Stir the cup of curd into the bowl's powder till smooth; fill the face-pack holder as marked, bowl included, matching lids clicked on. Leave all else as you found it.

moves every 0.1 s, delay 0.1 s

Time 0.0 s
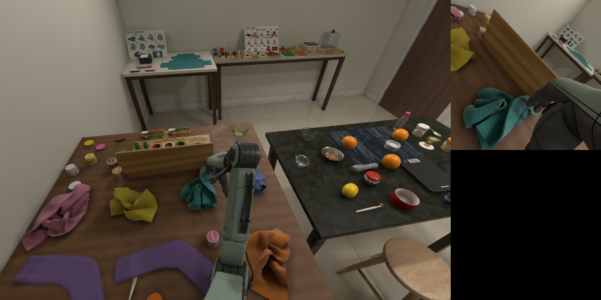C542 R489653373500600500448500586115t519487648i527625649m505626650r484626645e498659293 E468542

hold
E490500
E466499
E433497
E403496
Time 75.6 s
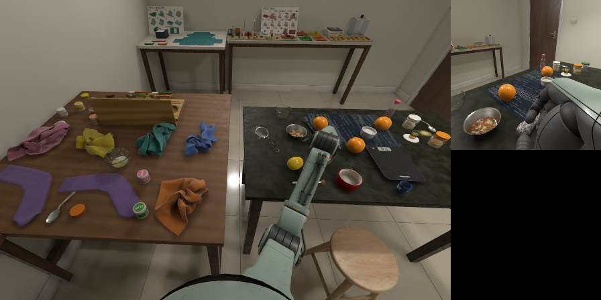C544 R589647418484580558590487542012t522534628i523577631m508553589r487548579e533646303 E500544

R450500517497488498500t500501500i500498499m501500500r500501500
R451500517496487498500t500499501i500502501m500500501r500500501
R451500517497487497500t500501501i500501501
R451500517497488497500
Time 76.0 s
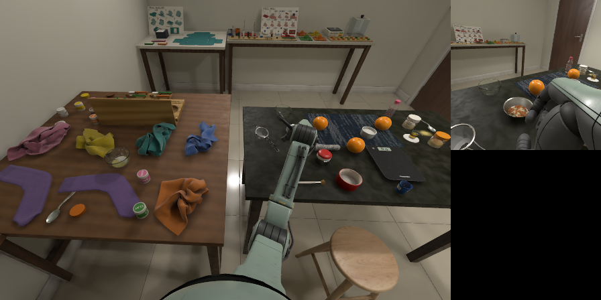C544 R566648426477583550580486559010t522535628i524576630m508553589r487548580e526646306 E500544

R450500517496488498500t500501500
R450500516496487498500
R450501515497487497500
R450500514497487497500
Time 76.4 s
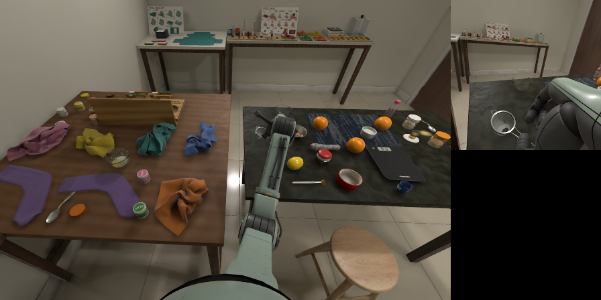C544 R543648433472587540566487574009t522536629i524577631m508553589r487548580e519644311 E500544

R449500511497487497500
R448500509498487497500
R447500507498486497500
R447500504498486497500
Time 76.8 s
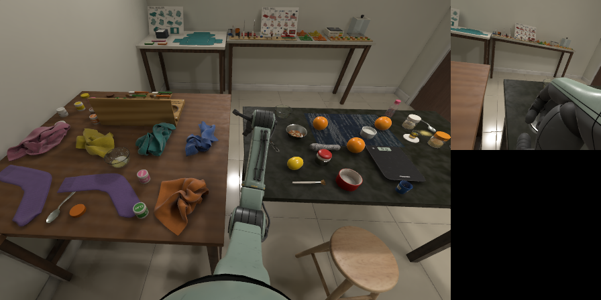C544 R520649437470590531549487586009t522536629i524577631m508553589r487548580e511642316 E500544

R447500502498486497500
R447501500498486497500
R448501498498486496500
R448500495499486496500
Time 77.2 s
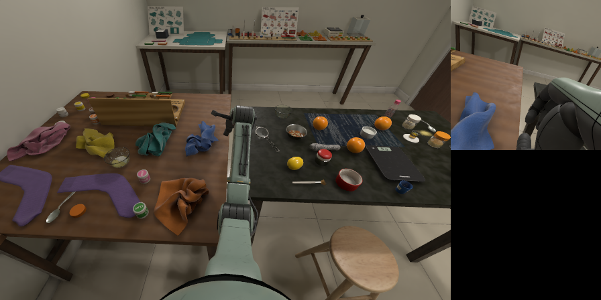C544 R496649437470593521528488595009t522536629i524577631m508553590r487548580e503640319 E500544

R448499493499485497500
R448500490499485497500
R448500488499485497500
R449501486499486497500
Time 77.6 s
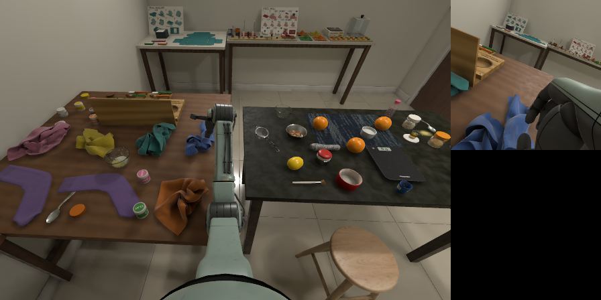C544 R472649433471595513505488599009t522536629i524577631m508553590r487548580e495639320 E500544

R450501484500486497500
R450501482500485497500
R450500481500485497500
R451500481500486497500
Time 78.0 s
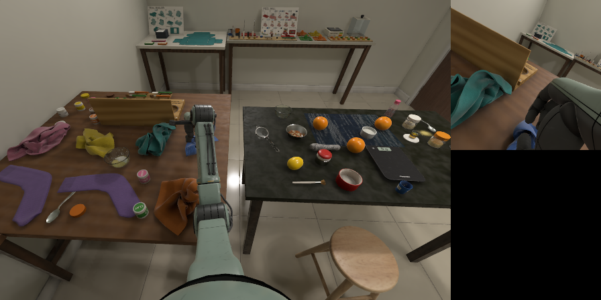C544 R450650426475597507482489598009t522536629i524577631m508553590r487548580e486640319 E500544

R451500481500486497500
R450500481500485496500
R450501481500485496500
R451501480500485497500
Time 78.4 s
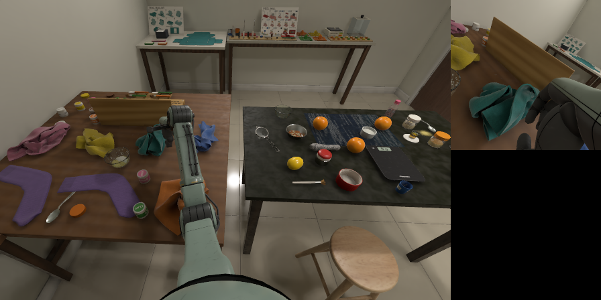C544 R428650417480598502460490591009t522536629i524577631m508553590r487548580e477639317 E500544

R452501479500485497500
R452501477500486497500
R452501476500486497500
R453502475500485497500
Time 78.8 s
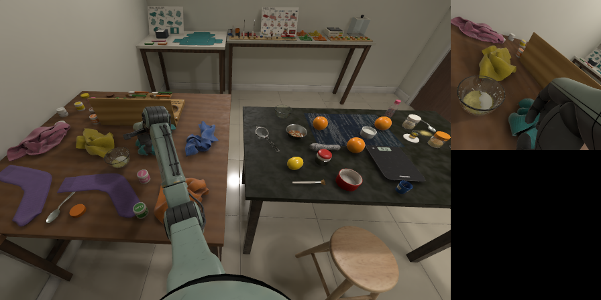C544 R406651407485599498440493580009t522536629i524577631m508553590r487548580e467637316 E500544

R454502473501484498500
R455502471501484498500
R456502470501485498500
R457503469501485498500
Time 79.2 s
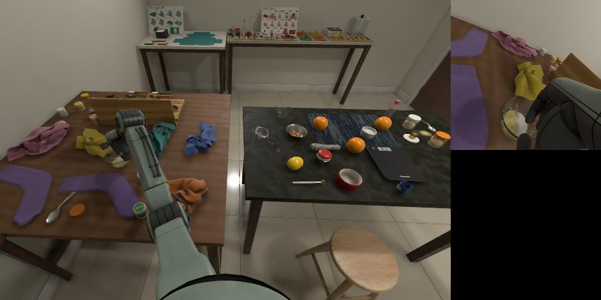C544 R386652395490599497423495563009t522536629i524577631m508553590r487548580e457634314 E500544

R457504468501484497500
R459503467501485497500
R460503465501485498500
R461504464502484499500
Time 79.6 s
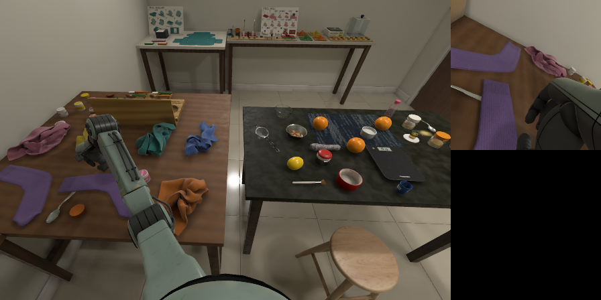C544 R367653380496600497410498543009t522536629i524577631m508553590r487548580e447631311 E500544

R463504464502484499500
R465504464501486498500
R469504467501487499500
R477503475501490499500
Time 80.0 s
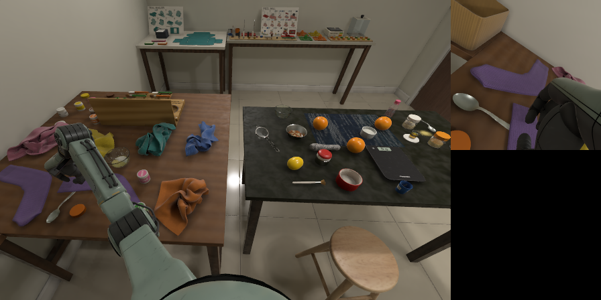C544 R350655364500600499402500521009t522536629i524577631m508553590r487548580e438628306 E500544

R486502484501494500500
R494500492500497500500
R499500498
hold
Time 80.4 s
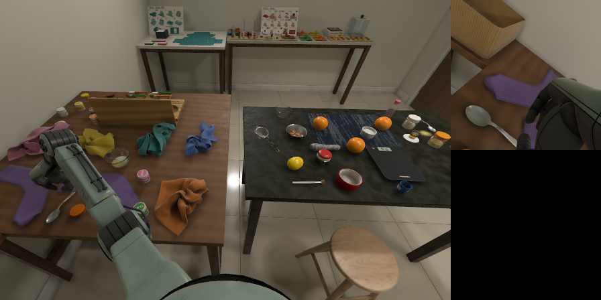C544 R345656358501600500401501512009t522536629i524577631m508553590r487548580e434627303 E500544

R500500500
R500501500
R500508501
R500517501
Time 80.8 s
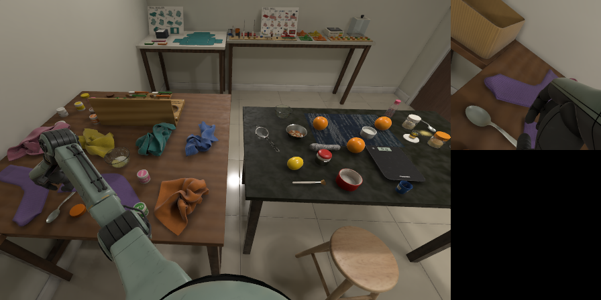C544 R345657358500600500401500512009t522536629i524577631m508553589r487548580e434627303 E500544

R500526502
R500530502
R500525501
R500515500
